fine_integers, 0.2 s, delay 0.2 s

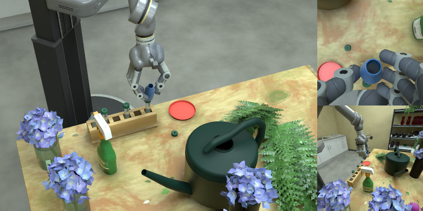R 568 -397 219, 15 -18 -97, -77 -64 0, 29, tips 0 -26 176, 30 23 178, 0 27 179, -30 23 178. Camera 1114 -1486 1378, -30 64 -71, 91 42 0
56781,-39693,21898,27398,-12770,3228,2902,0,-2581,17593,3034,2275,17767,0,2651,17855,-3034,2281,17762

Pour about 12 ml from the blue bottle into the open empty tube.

49254,-42660,22891,30245,-8328,322,1413,0,-2351,17491,3034,2209,17769,0,2192,17713,-3034,2271,17761
